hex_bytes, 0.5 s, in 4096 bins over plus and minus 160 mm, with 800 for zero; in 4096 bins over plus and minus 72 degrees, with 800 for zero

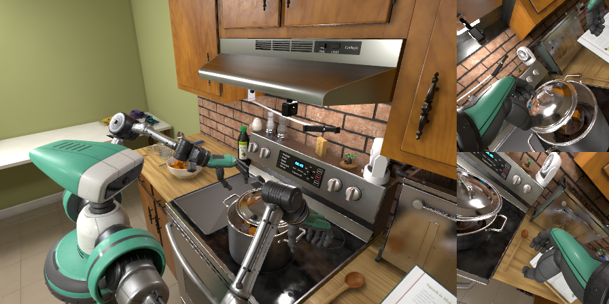R 176 500 512, -1 100 1, 84 0 54, 46, tips 15 16 124, 21 77 125, 4 77 125, -13 78 122, -28 80 109. L 16 490 792, 41 91 3, -91 41 -10, 45, tips 15 -17 124, 21 -77 126, 4 -77 125, -12 -77 121, -27 -79 109. Base. Camera 784, -1 42 91, 100 3 0

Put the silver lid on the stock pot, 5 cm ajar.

done
